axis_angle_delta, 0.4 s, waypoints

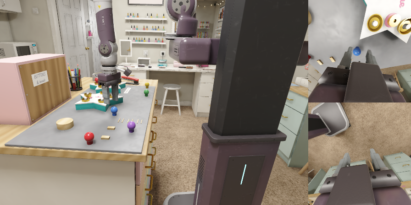R 349 -258 178, 0 0 -100, 98 -22 0, 63. L 127 466 78, 0 0 -100, 82 -58 0, 44. Base. Camera -646 351 348, 93 -10 -35, -10 -100 2

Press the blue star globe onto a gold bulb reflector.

right position: -0.1 0.0 0.0; rotation: 0.94 -0.23 0.26 0.3
left position: -1.8 -1.5 -0.3; rotation: -0.98 0.20 -0.02 0.6
base: 0.0 0.0 0.0
